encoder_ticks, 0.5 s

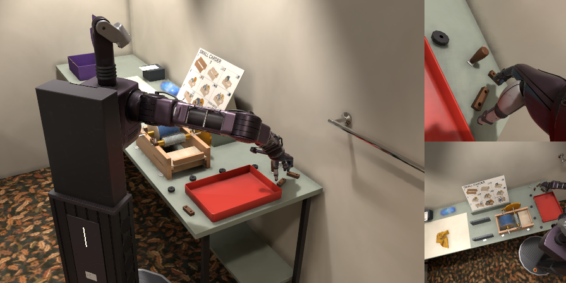R joints 68 91 -103 91 50 -25 43, 394 -541 50, -4 -15 -99, 97 -24 0, 73, tips 12 -4 105, 20 82 106, 5 82 105, -8 34 55, -18 33 50. Torso joints 683. Base. Camera -1073 -824 963, 82 33 -47, 37 -93 1
2821,3080,877,3078,2622,1764,2532,73,12,-4,105,20,82,106,5,82,105,-8,34,55,-18,33,50,683,0,0,2048

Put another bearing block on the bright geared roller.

2807,3058,867,3050,2616,1786,2541,64,12,1,105,20,78,106,5,77,105,-8,34,55,-18,33,50,683,0,0,2048
